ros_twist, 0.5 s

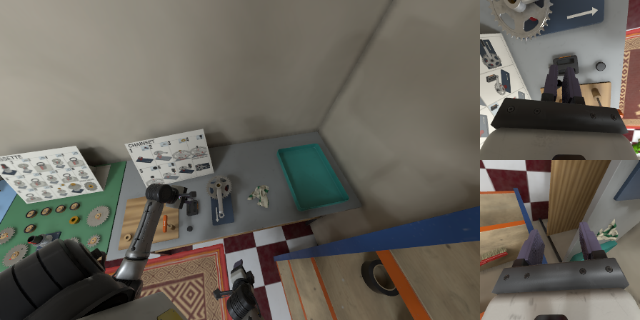R 205 18 90, 41 24 -88, 34 86 39, 60. L 287 401 183, 35 -20 -92, -88 -42 -24, 12. Base. Head 35 57. Camera 217 40 949, 44 31 -84, 58 -81 0

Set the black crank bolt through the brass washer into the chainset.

right_twist: {linear: {x: 0.000, y: 0.000, z: 0.000}, angular: {x: 0.00, y: 0.00, z: 0.00}}
right_gripper: {position: 0.060}
left_twist: {linear: {x: 0.207, y: -0.052, z: -0.030}, angular: {x: -1.05, y: -0.24, z: -0.09}}
left_gripper: {position: 0.008}
cmd_vel: {linear: {x: 0.000, y: 0.000}, angular: {z: 0.000}}
head: {pan: 0.00, tilt: 0.00}
